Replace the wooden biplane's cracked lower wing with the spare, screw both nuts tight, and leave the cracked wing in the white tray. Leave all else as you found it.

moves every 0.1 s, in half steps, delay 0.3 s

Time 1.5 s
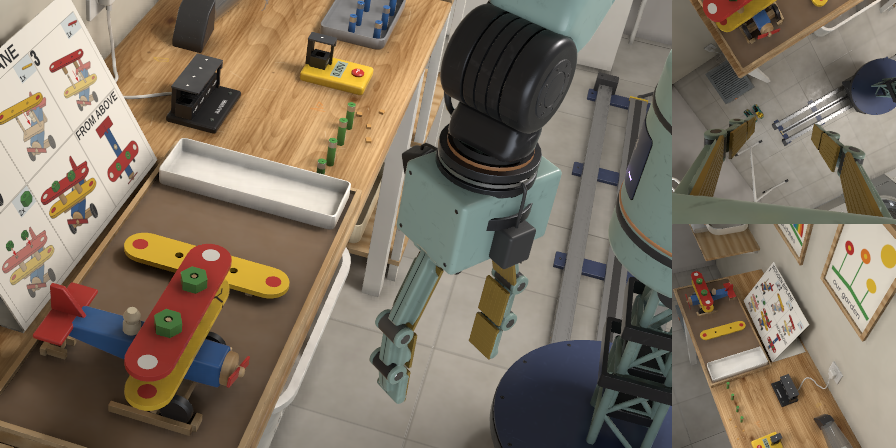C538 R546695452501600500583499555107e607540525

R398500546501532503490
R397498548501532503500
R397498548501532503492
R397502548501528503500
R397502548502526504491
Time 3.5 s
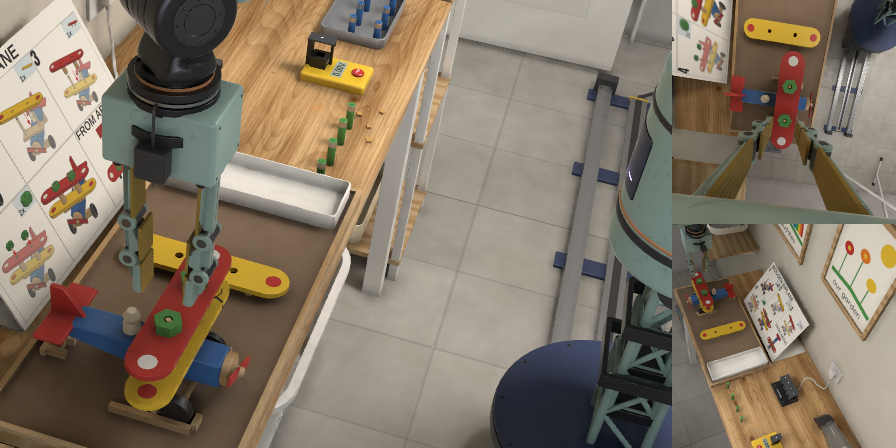C538 R477704483500600500596500472046e565566541

R502526501500464500500
R503532499500452500500
R503534499500448500500
R500532500500454500500
R502526501500466500500
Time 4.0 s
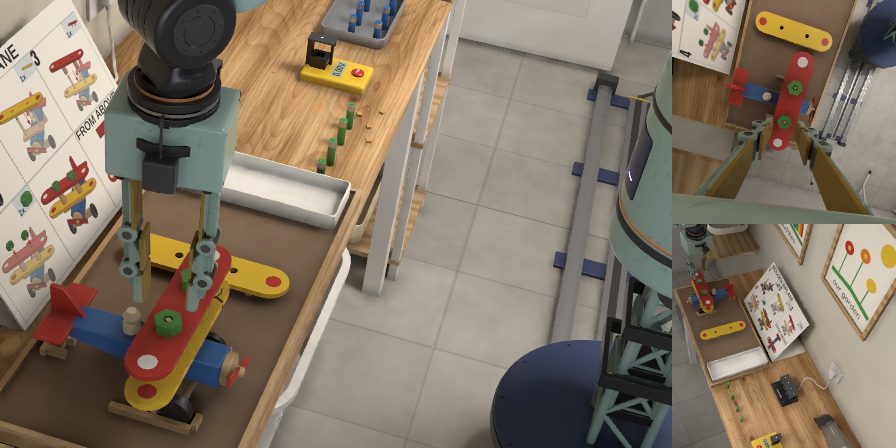C538 R478708483500600500600500492046e565567540

R500526500500478500500
R500528500
R500526500499498502471
R500516500
hold
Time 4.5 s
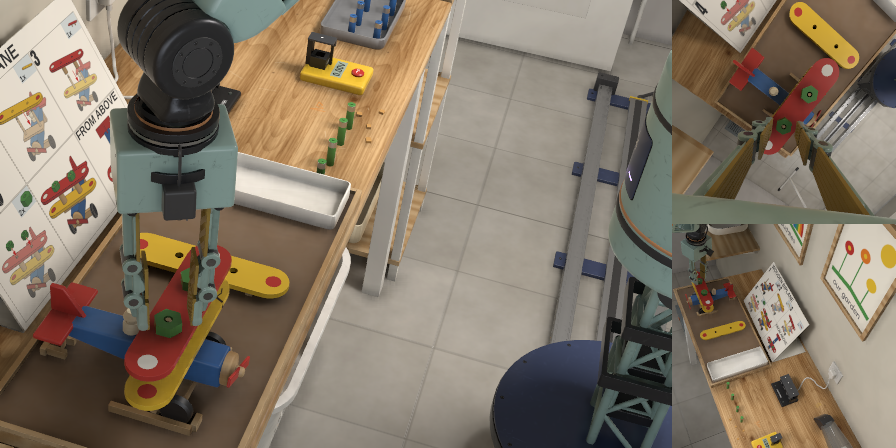C538 R478715483500600500597500524046e563571539

R500500500500500500500
hold
hold
R500500500500494500500
R500500500500466500500
R500500500500434500500
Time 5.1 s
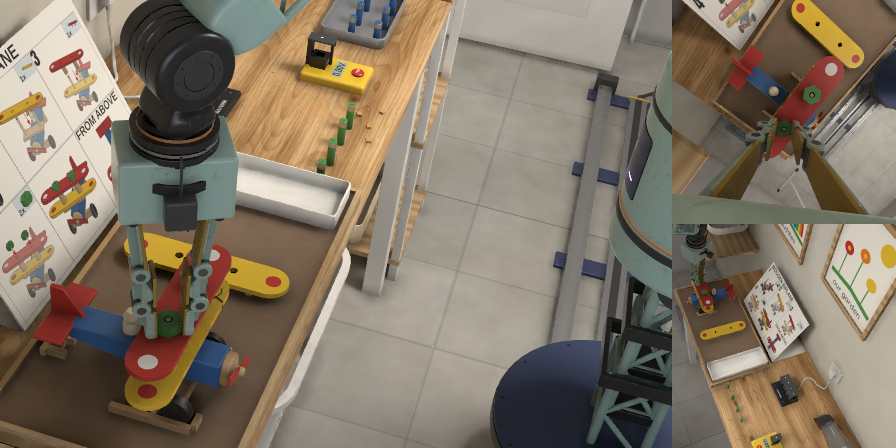C538 R478718483500600500597500524028e562572538

R500500500500418500500
R500500500500416500500
R500500500500416500500
R500500500500416500500
R500500500500416500500
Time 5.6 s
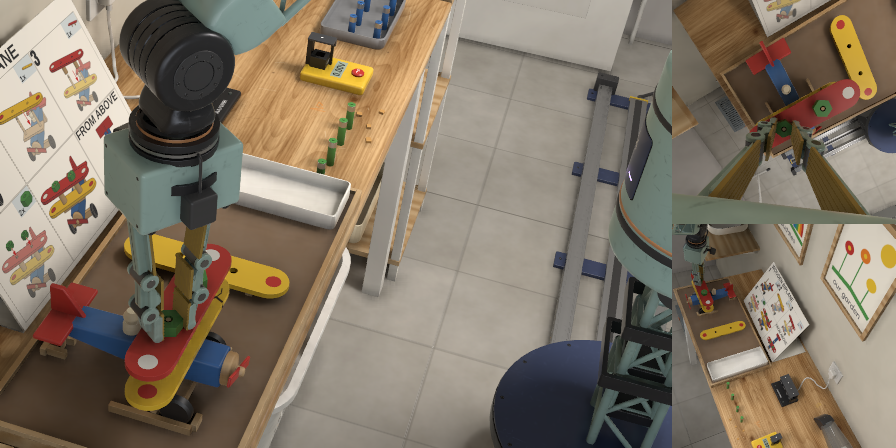C538 R478718483500600500575500566028e562572538

R500500500500416500500
R500500500500416500500
R500500500500416500500
R500500500500416500500
R500500500500416500500
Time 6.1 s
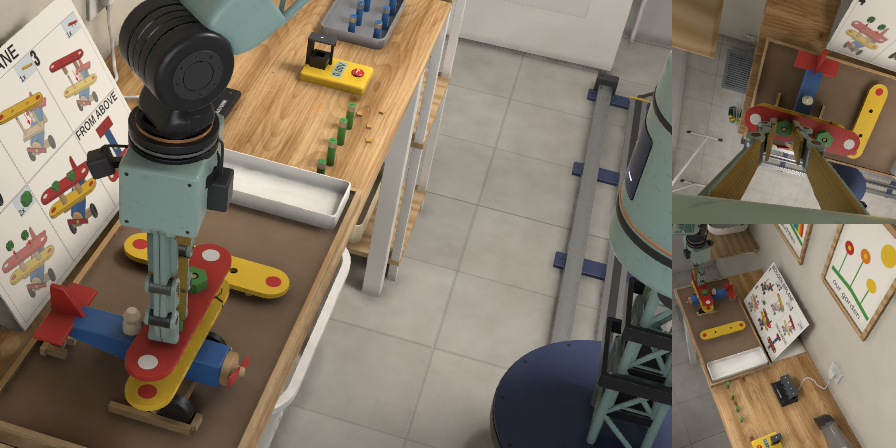C538 R478718483500600500507500600028e562572538

R500500500500416500500
R500500500500416500500
R500500500500416500500
R500500500500416500500
R500500500500416500500
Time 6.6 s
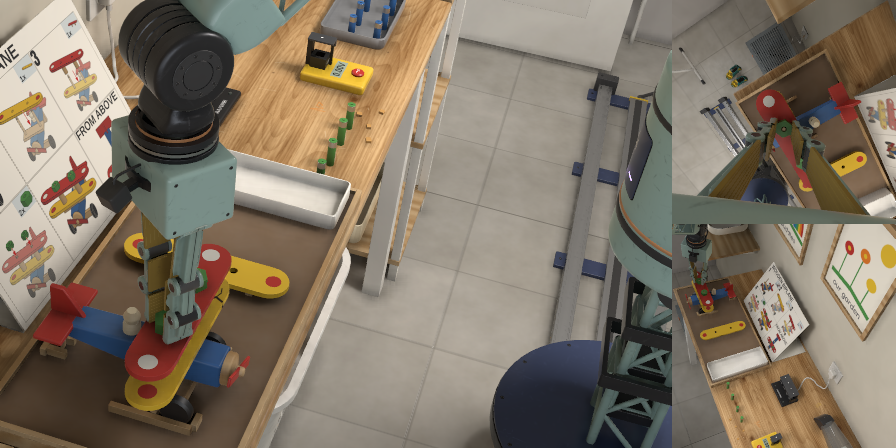C538 R478718483500600500435500576028e562572538

R500500500500416500500
R500500500500416500500
R500500500500416500500
R500500500500414500500
R500500500500416500500
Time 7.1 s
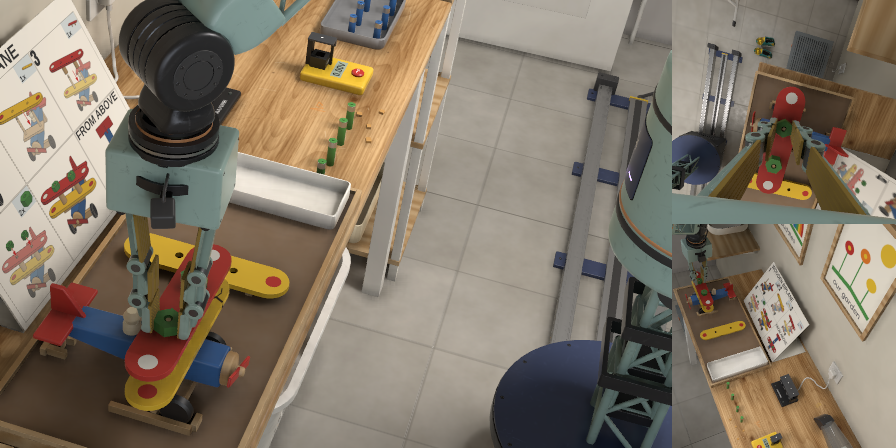C538 R478718483500600500400500509028e562572538

R500500500500416500500
R500500500500416500500
R500500500500416500500
R500500500500416500500
R500500500500416500500
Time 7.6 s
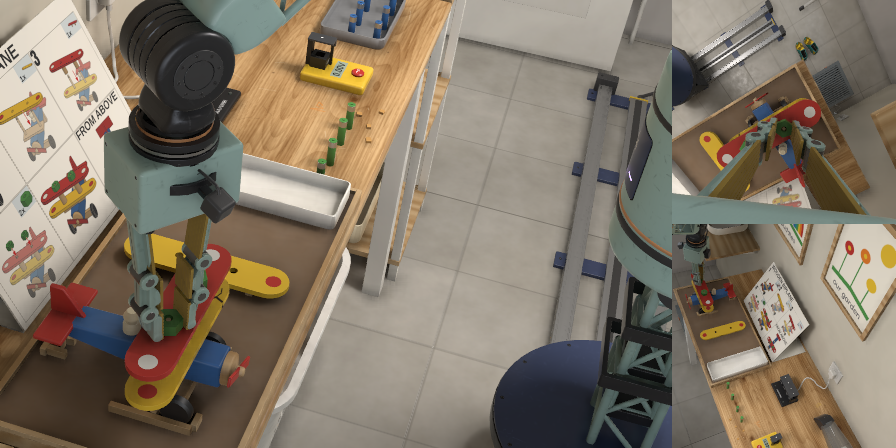C538 R478718483500600500423500436028e562572538

R500500500500416500500
R500500500500416500500
R500500500500416500500
R500500500500418500500
R500500500500444500500
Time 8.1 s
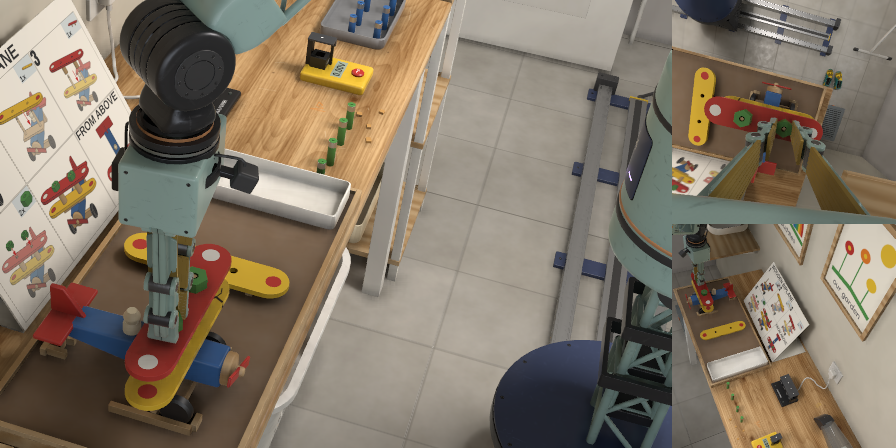C538 R478718483500600500490500400028e562572538

R500500500500476500500
hold
hold
R500500500500500500513
hold
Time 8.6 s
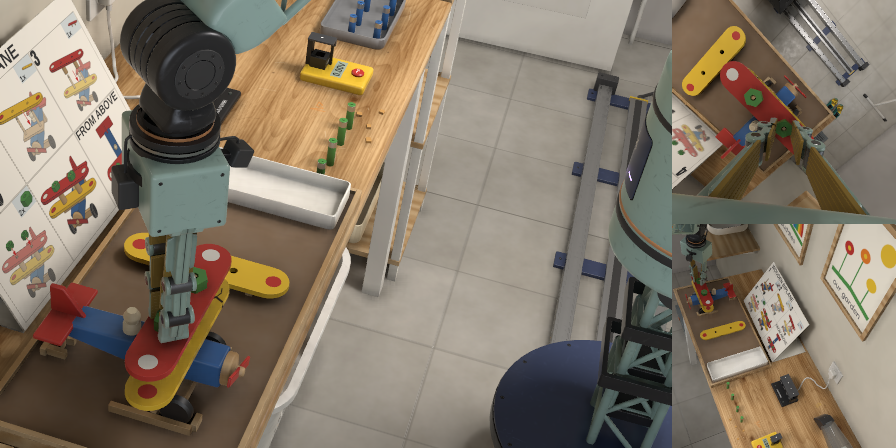C538 R478718483500600500538500408028e562572538

hold
hold
R500500500500504500500
R500500500500528500500
R500500500500560500500
R500500500500580500500
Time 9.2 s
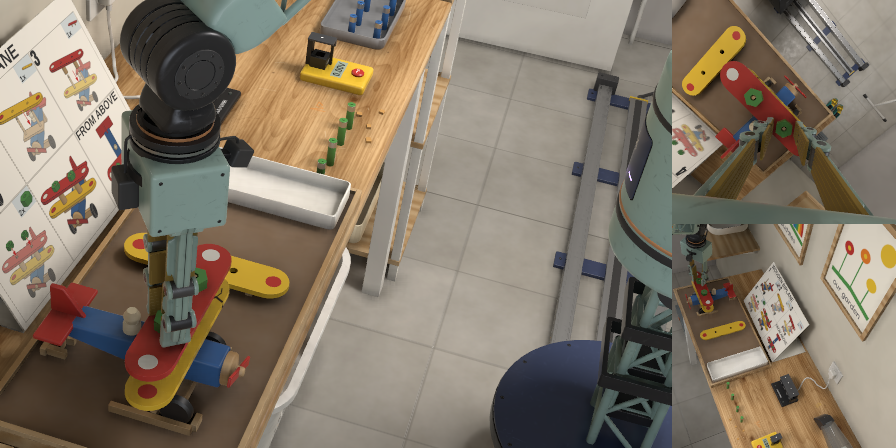C538 R478718483500600500538500408041e562572538

R500500500500586500500
R500500500500586500500
R500500500500584500500
R500500500500584500500
R500500500500584500500
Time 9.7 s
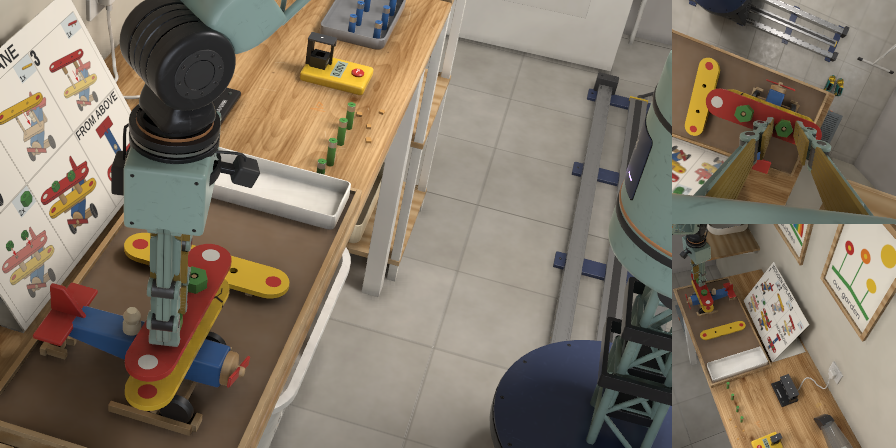C538 R478718483500600500486500401041e562572538

R500500500500584500500
R500500500500584500500
R500500500500584500500
R500500500500584500500
R500500500500584500500
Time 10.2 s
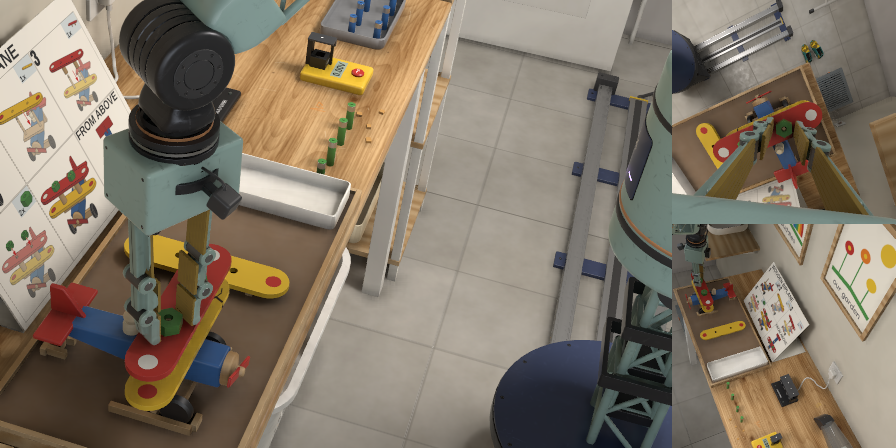C538 R478718483500600500421500439041e562572538

R500500500500584500500
R500500500500584500500
R500500500500584500500
R500500500500584500500
R500500500500584500500
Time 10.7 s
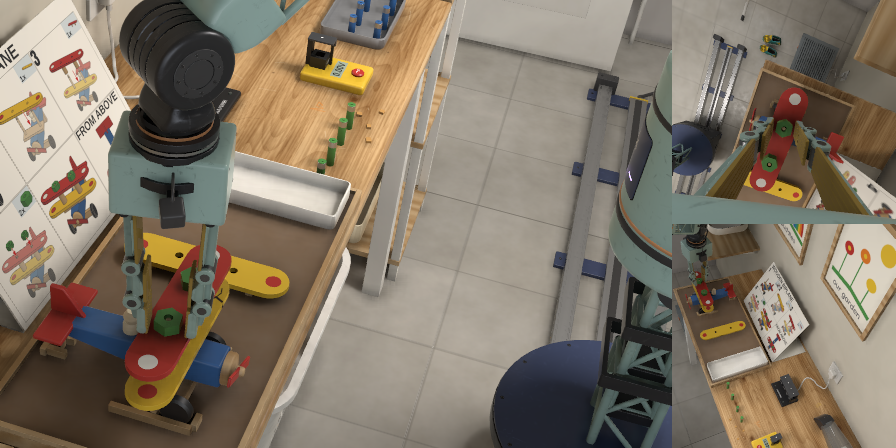C538 R478718483500600500401500513041e562572538

R501500498500584500500
R501500498500584500500
R500500500500584500500
R500500500500584500500
R500500500500584500500
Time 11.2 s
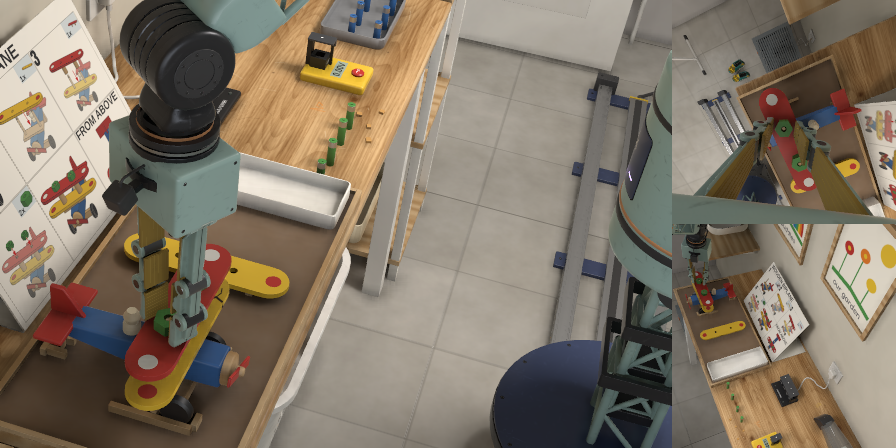C538 R478718483500600500438500579041e562572538

R500500500500584500500
R500500500500584500500
R500500500500584500500
R500500500500584500500
R500500500500584500500
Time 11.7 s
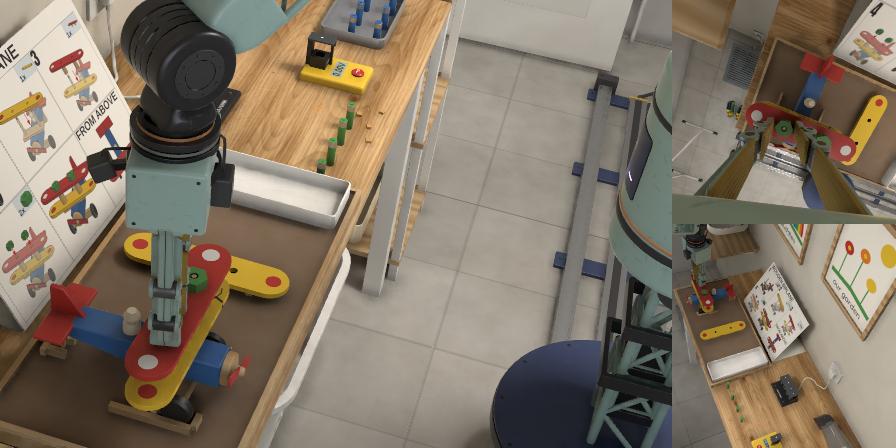C538 R478718483500600500511500599041e562572538

R500500500500584500500
R500500500500584500500
R500500500500584500500
R500500500500584500500
R500500500500584500500
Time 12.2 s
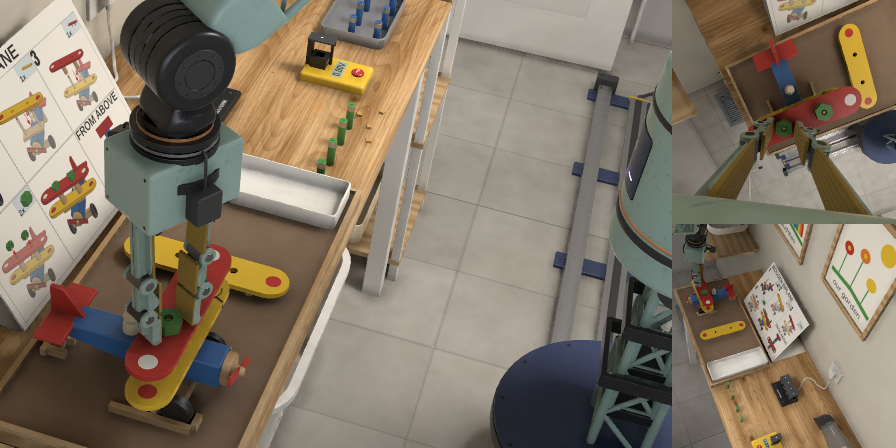C538 R478718483500600500578500563041e562572538

R500500500500574500482
R500500500500542500500
R500500500500514500500
hold
R500500500500488500500
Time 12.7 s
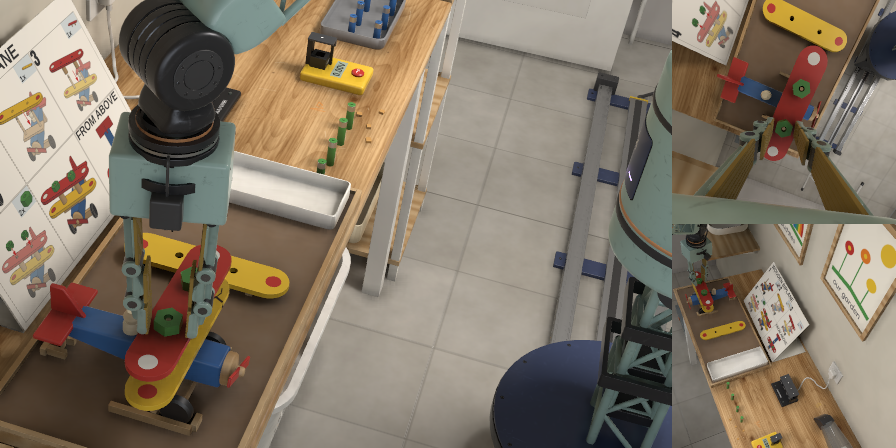C538 R478718483500600500600500492040e562572538

R500500500500458500493
R500500500500428500504
R500500500500416500500
R500500500500416500500
R500500500500416500500
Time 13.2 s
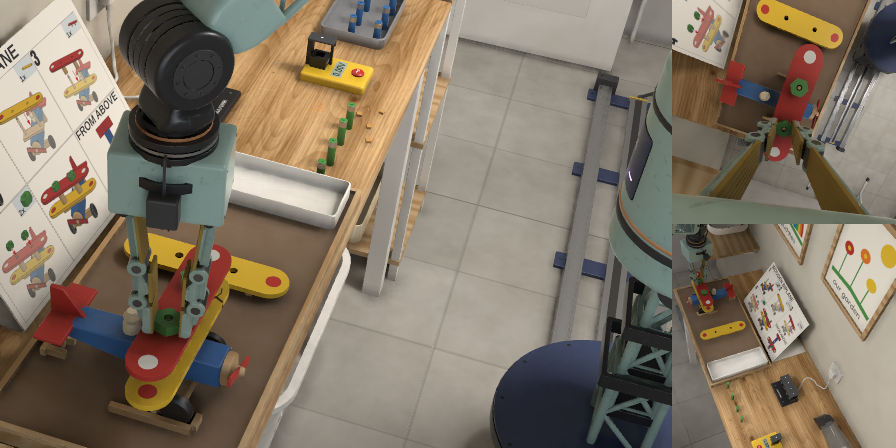C538 R478718483500600500600500499028e562572538

R500500500500416500500
R500500500500416500500
R500500500500416500500
R500500500500416500500
R500500500500416500500
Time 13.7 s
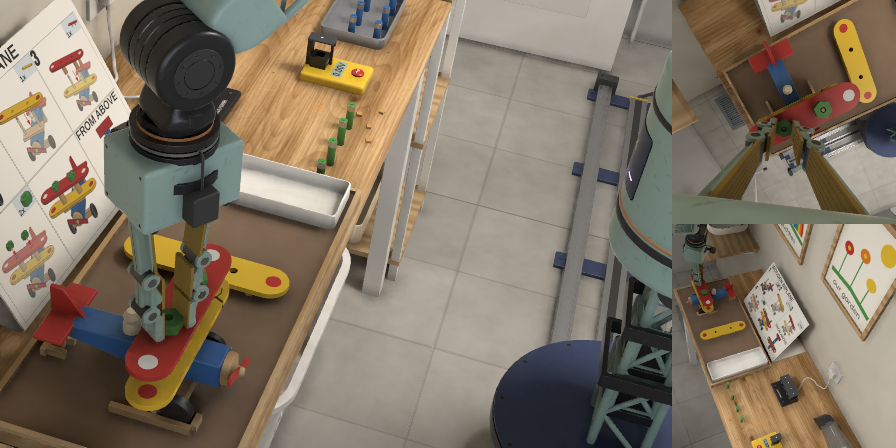C538 R478718483500600500572500569028e562572538

R500500500500416500500
R500500500500416500500
R500500500500416500500
R500500500500416500500
R500500500500416500500
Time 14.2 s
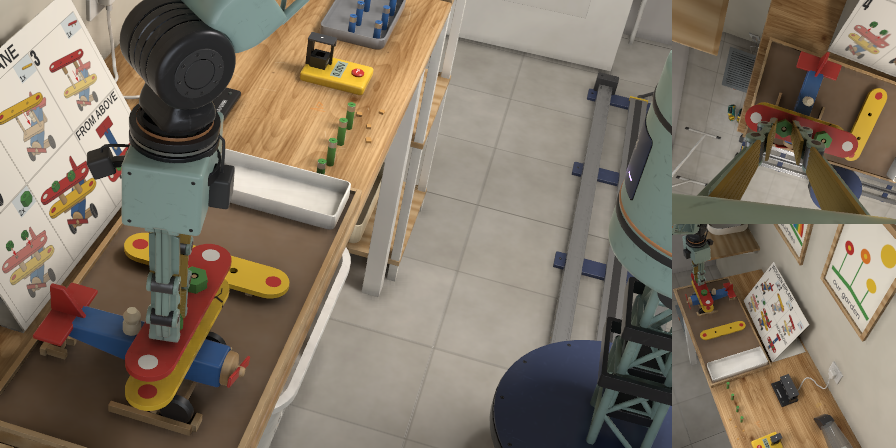C538 R478718483500600500511500599028e562572538

R500500500500414500500
R500500500500416500500
R500500500500416500500
R500500500500416500500
R500500500500416500500
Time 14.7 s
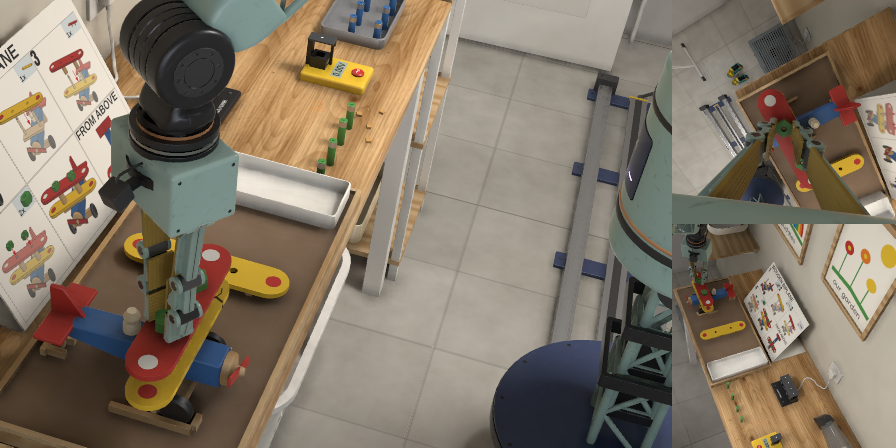C538 R478718483500600500432500573028e562572539

R500500500500416500500
R500500500500414500500
R500500500500414500500
R500500500500416500500
R500500500500416500500
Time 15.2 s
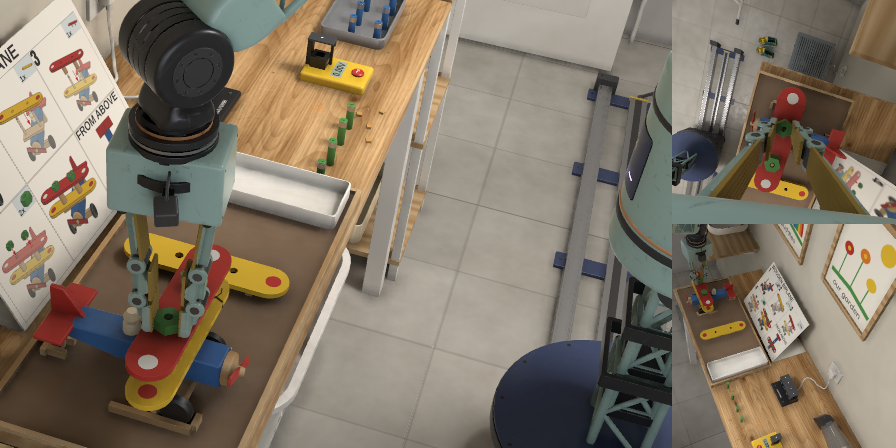C538 R478717483500600500400500504028e562572539

R500500500500416500500
R500500500500416500500
R500500500500416500500
R500500500500416500500
R500500500500416500500
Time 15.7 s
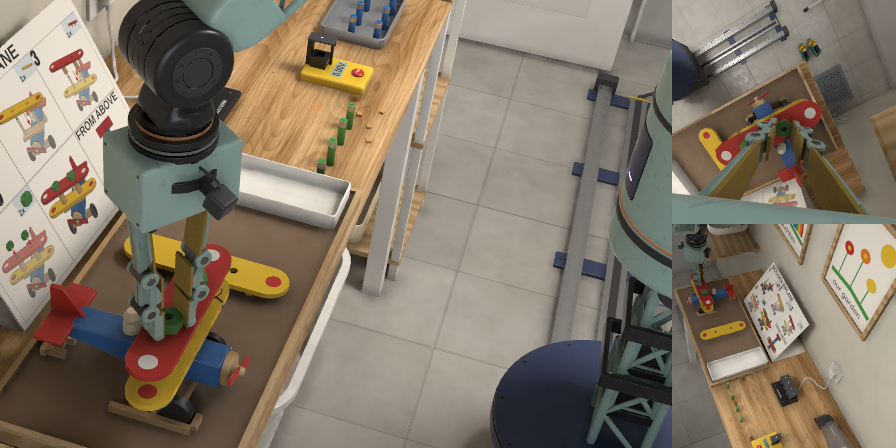C538 R478717483500600500426500433028e562572538

R500500500500416500500
R500500500500416500500
R500500500500416500500
R500500500500438500500
R500500500500470500500
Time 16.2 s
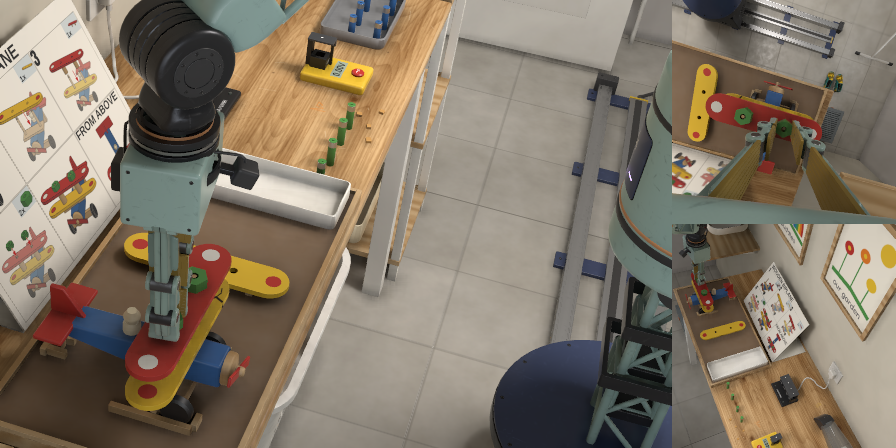C538 R478717483500600500495500400028e562572538

hold
hold
R500500500500500500513
hold
hold
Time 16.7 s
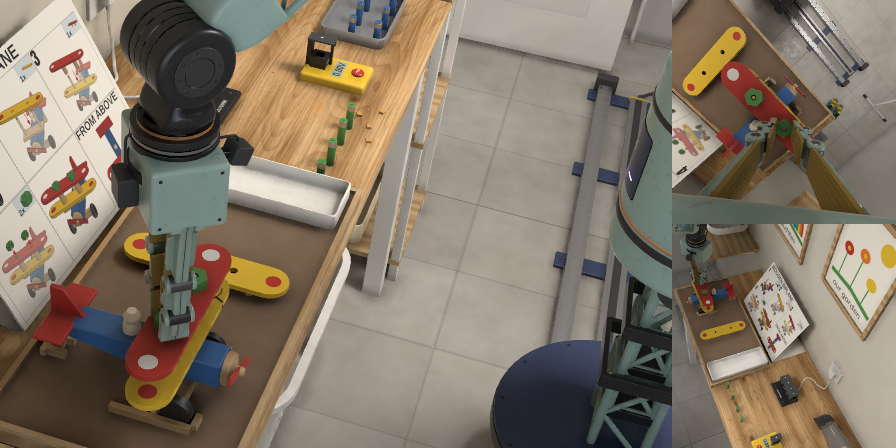C538 R478717483500600500538500408028e562572538

hold
hold
R500500500500522500500
R500500500500556500500
R500500500500578500500
R500500500500584500500
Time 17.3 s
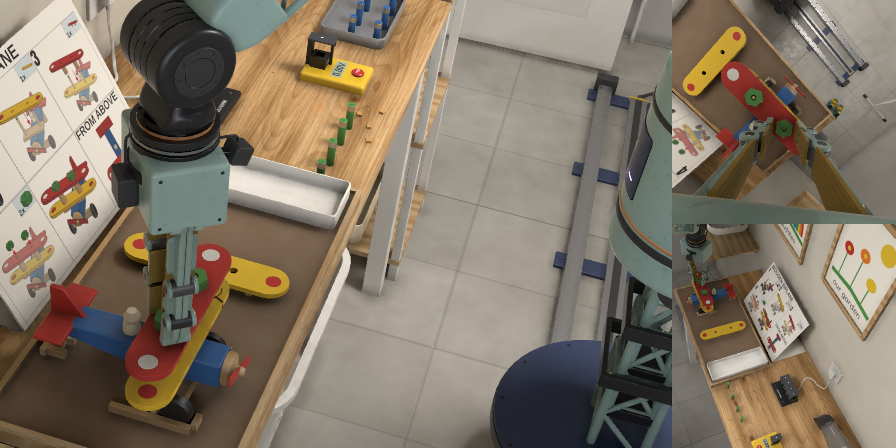C538 R478717483500600500538500408042e562572538

R500500500500586500500
R500500500500586500500
R500500500500584500500
R500500500500584500500
R500500500500584500500
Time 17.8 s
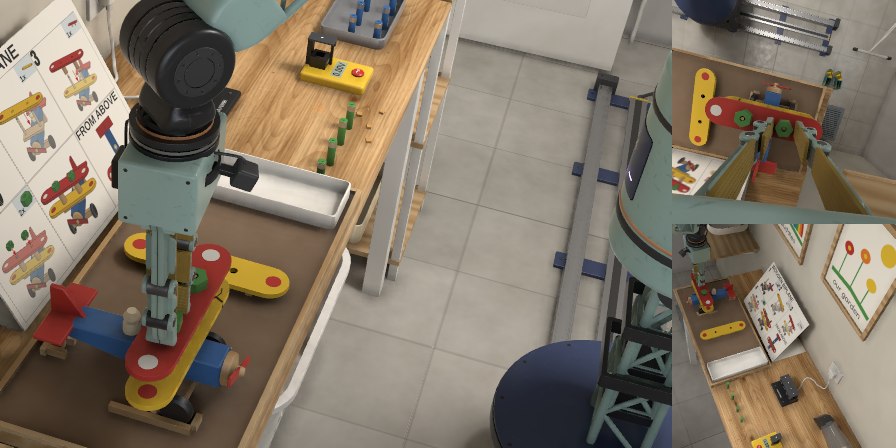C538 R478717483500600500474500403042e562572538

R500500500500584500500
R500500500500584500500
R500500500500584500500
R500500500500584500500
R500500500500584500500
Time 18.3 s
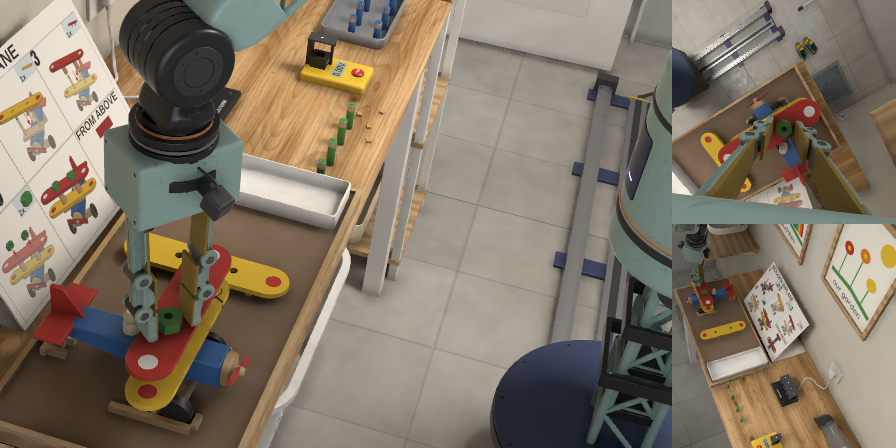C538 R478717483500600500414500450042e562572539

R500500500500584500500
R500500500500584500500
R500500500500584500500
R500500500500584500500
R500500500500584500500
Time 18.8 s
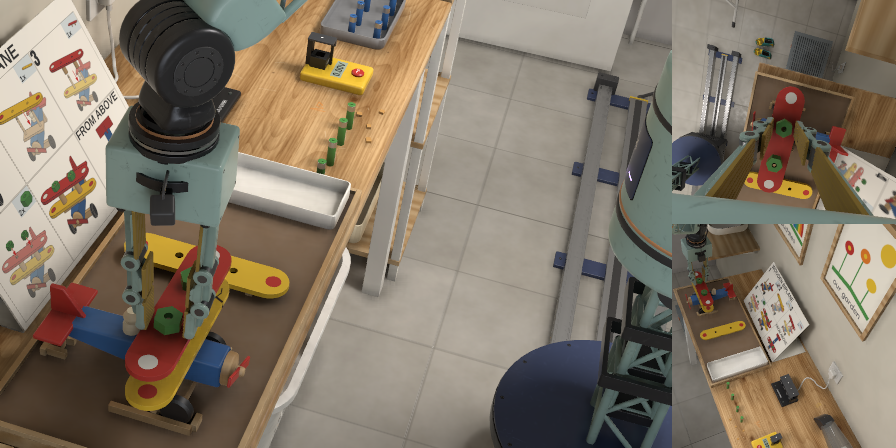C538 R478717483500600500403500525042e562572539

R500500500500584500500
R501500498500584500500
R501500498500584500500
R500500500500584500500
R499500502500584500500
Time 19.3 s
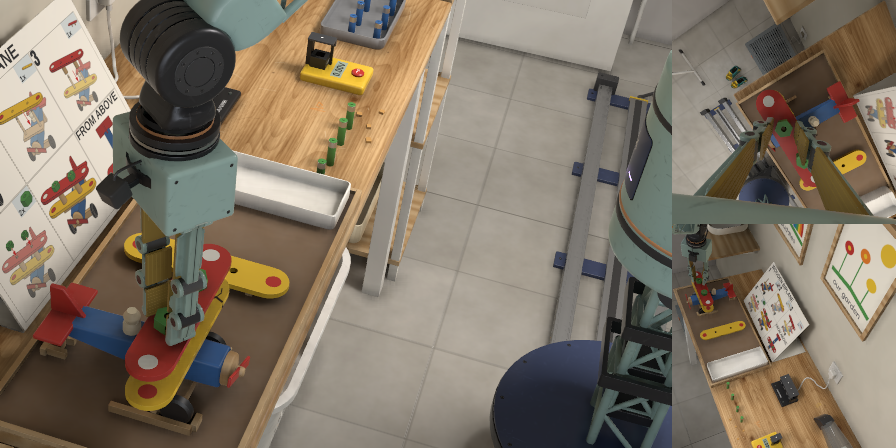C538 R478717483500600500449500586042e562571539

R500500500500584500500
R500500500500584500500
R500500500500584500500
R500500500500584500500
R500500500500584500500
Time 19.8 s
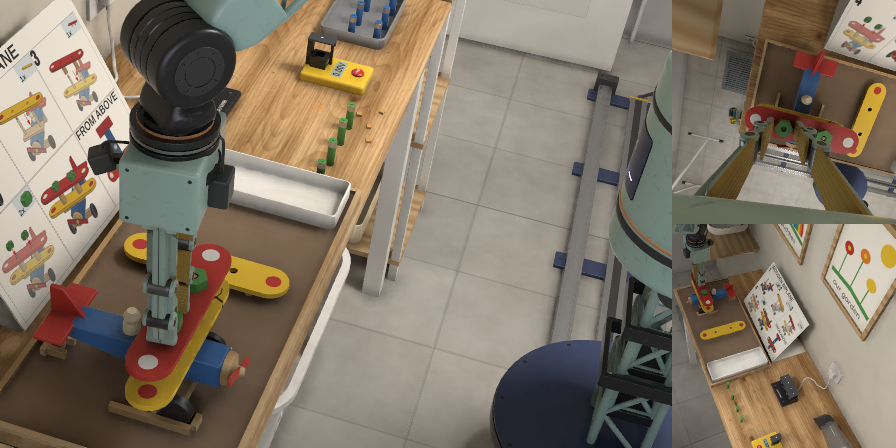C538 R478717483500600500524500597042e562571539

R500500500500584500500
R500500500500584500500
R500500500500584500500
R500500500500584500500
R500500500500578500481
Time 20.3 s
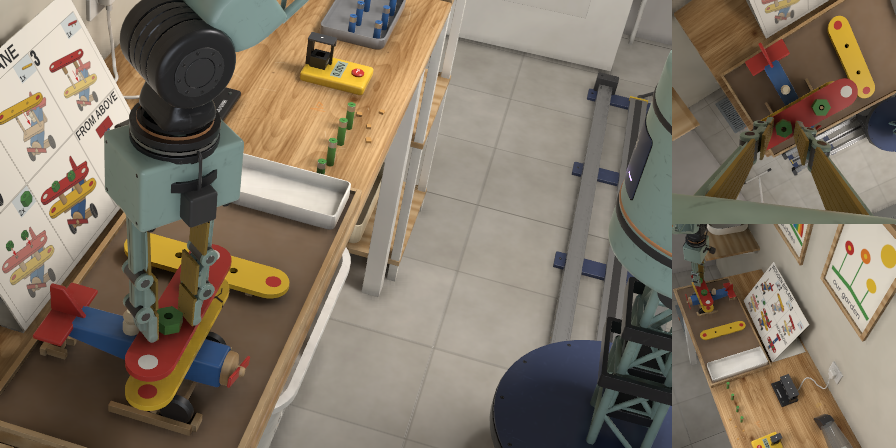C538 R478717483500600500585500552042e562572538

R500500500500550500500
hold
hold
hold
hold
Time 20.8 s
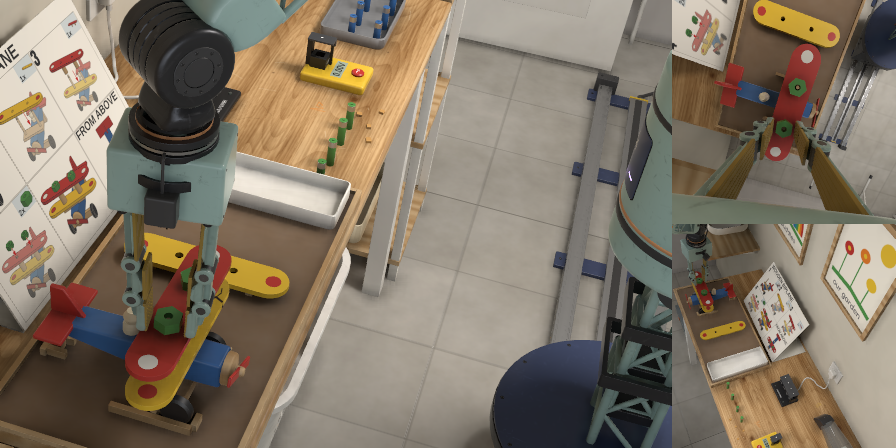C538 R478717483500600500599500487040e562572538

R500500500500494500493
R500500500500466500504
R500500500500434500500
R500500500500418500500
R500500500500416500500
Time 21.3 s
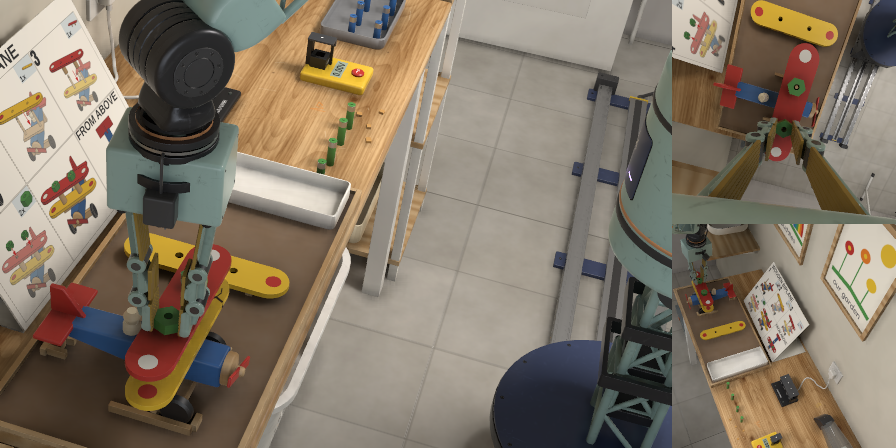C538 R478717483500600500599500488028e562572538

R500500500500414500500
R500500500500414500500
R500500500500416500500
R500500500500416500500
R500500500500416500500
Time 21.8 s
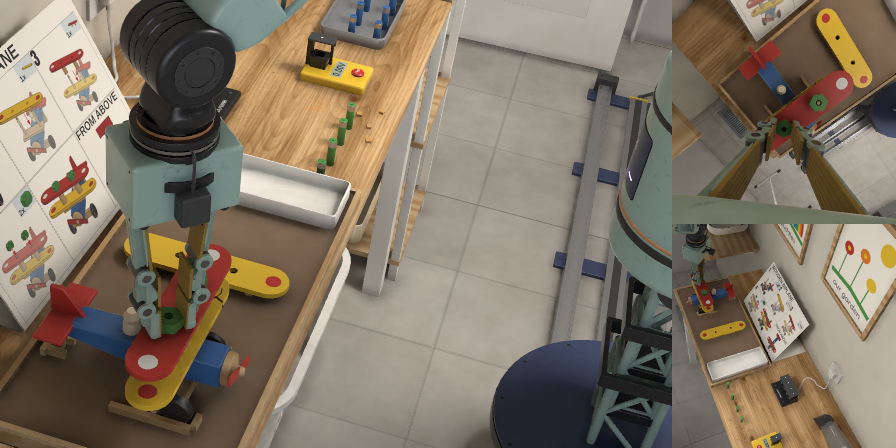C538 R478717483500600500584500555028e562572538

R500500500500416500500
R500500500500416500500
R500500500500416500500
R500500500500416500500
R500500500500416500500
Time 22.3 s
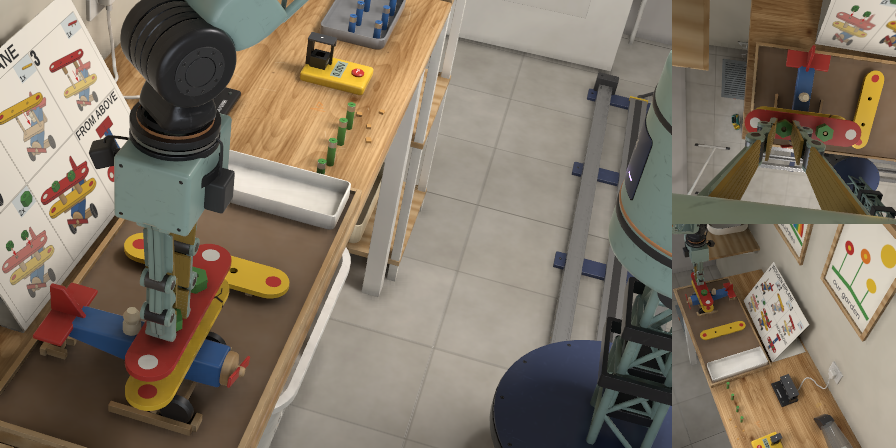C538 R478717483500600500521500598028e563571539

R500500500500416500500
R500500500500416500500
R500500500500416500500
R500500500500416500500
R500500500500416500500
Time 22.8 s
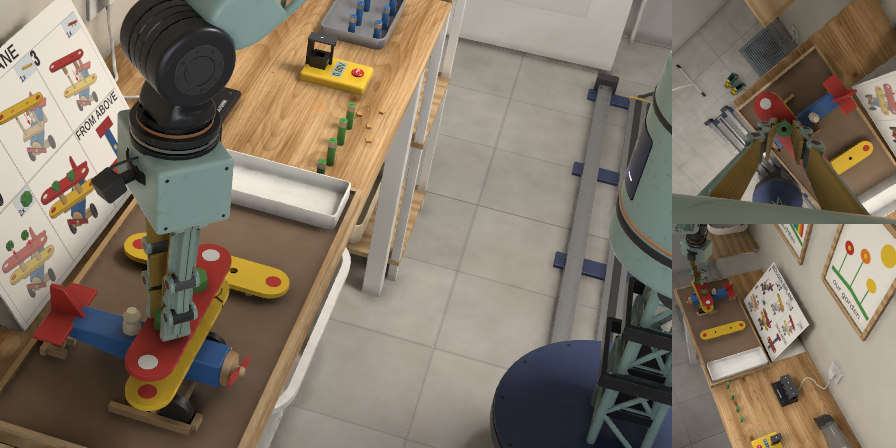C538 R478717483500600500447500585028e562571539

R500500500500416500500
R500500500500414500500
R500500500500414500500
R500500500500416500500
R500500500500416500500
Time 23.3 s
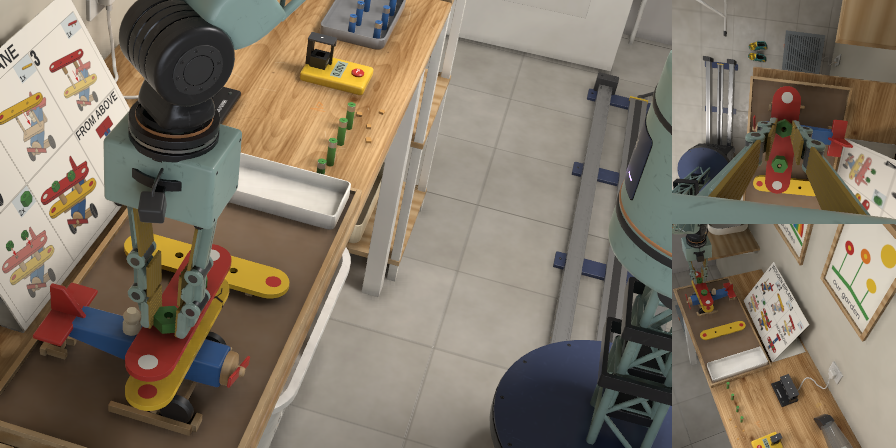C538 R478717483500600500403500523028e562571539

R500500500500416500500
R500500500500416500500
R500500500499416502500
R500500500499416502500
R500500500500416500500
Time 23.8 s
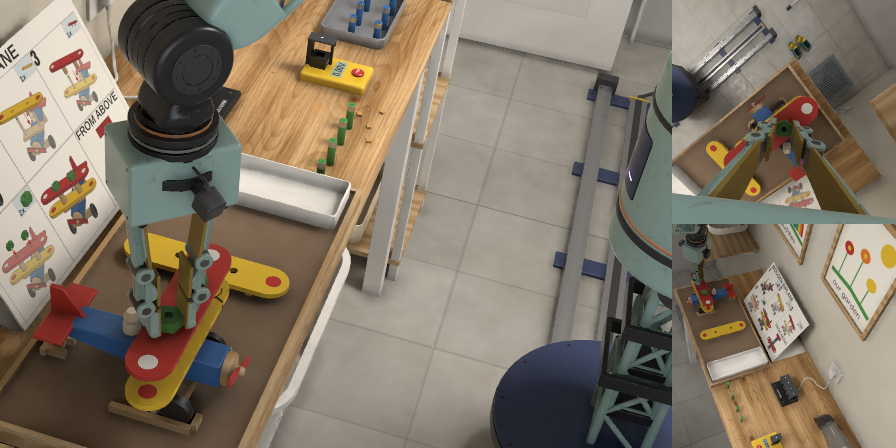C538 R478717483501600500415500447028e562572539

R500500500500416500500
R500500500500416500500
R500500500500416500500
R500500500500416500500
R500500500499430502500
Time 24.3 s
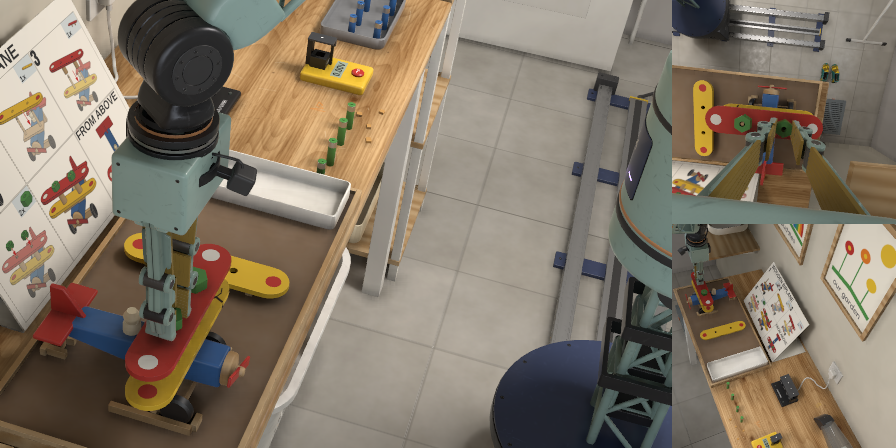C538 R478717483500600500476500403028e562572539

R500500500500464500500
R498500499500490500500
hold
hold
R500500500500500500513
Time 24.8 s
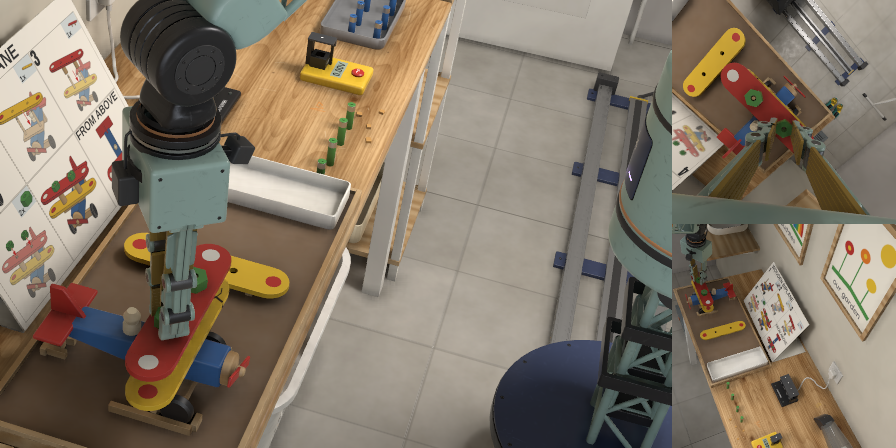C538 R478717483500600500538500407028e563571539

hold
hold
hold
hold
hold
R500500500500516500500
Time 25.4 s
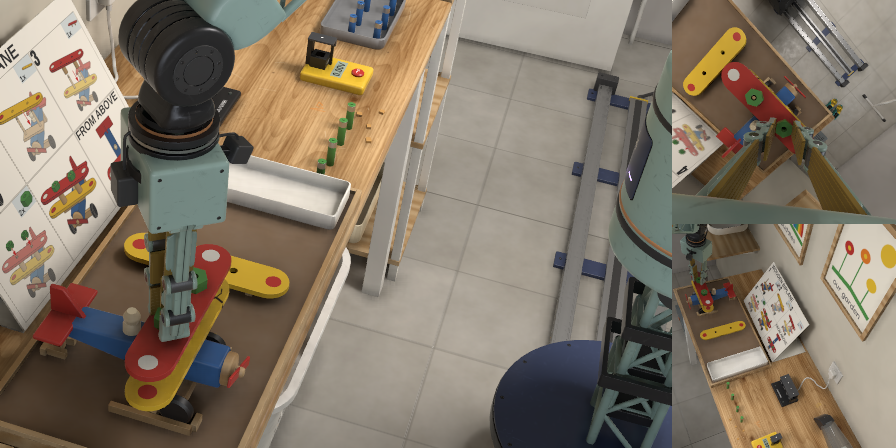C538 R478717483500600500538500408039e562572538

R500500500500548500500
R500500500500574500500
R500500500500584500500
R500500500500586500500
R500500500500586500500
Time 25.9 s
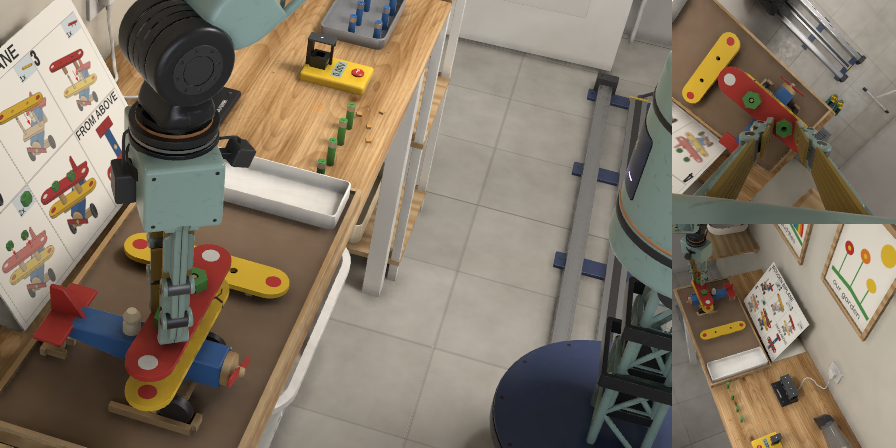C538 R478717483500600500524500403042e562572538

R500500500500584500500
R500500500500584500500
R500500500500584500500
R500500500500584500500
R500500500500584500500
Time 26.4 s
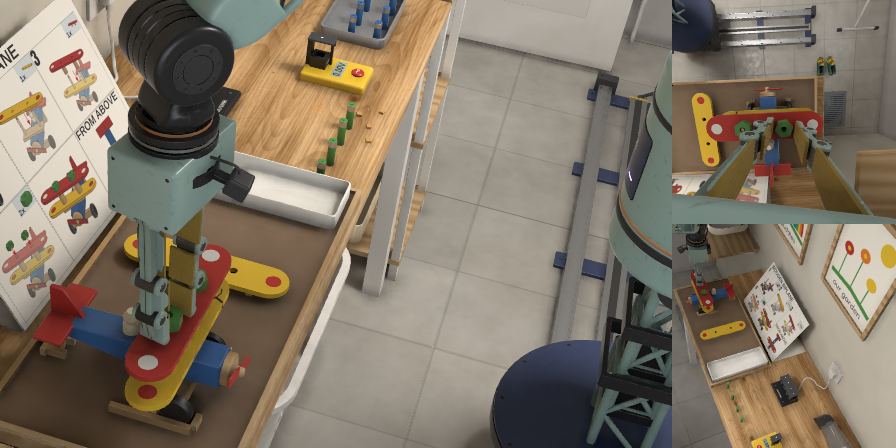C538 R478717483500600500448500415042e562571539

R500500500500584500500
R500500500500584500500
R500500500500584500500
R500500500500584500500
R500500500500584500500
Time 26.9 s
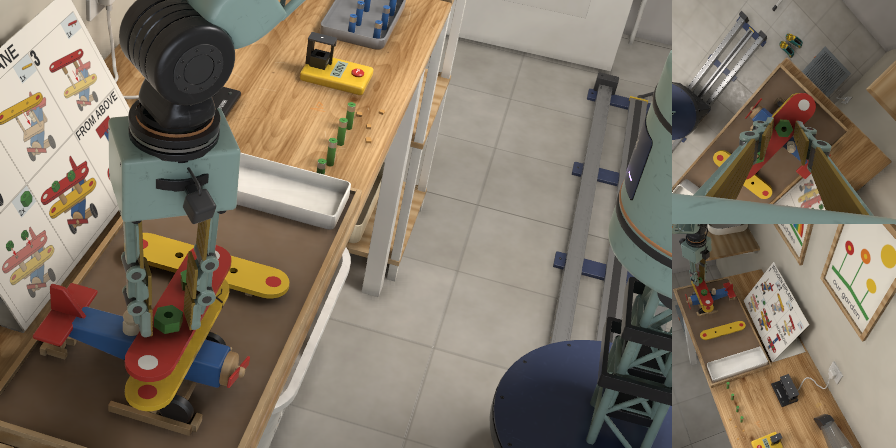C538 R478717483500600500403500476042e562571539

R500500500500584500500
R500500500500584500500
R500500500500584500500
R500500500501584498500
R500500500501584498500
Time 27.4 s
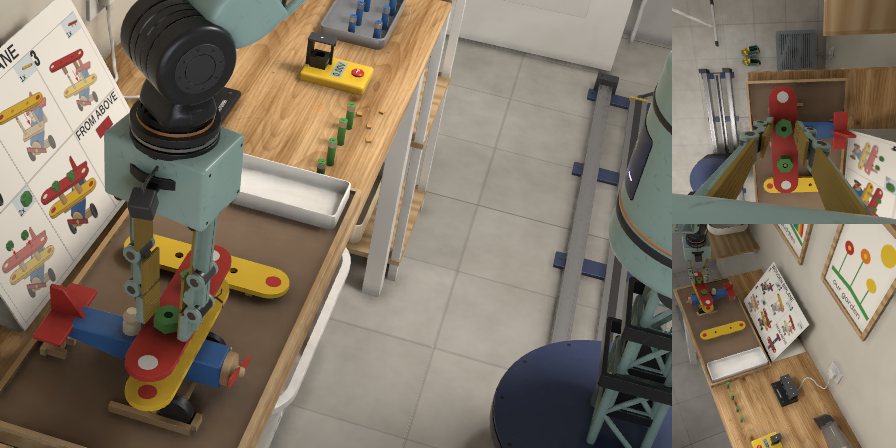C538 R478717483500600500414500551042e563571539

R500500500500584500500
R500500500500584500500
R500500500500584500500
R500502500500584500500
R500500500500584500500
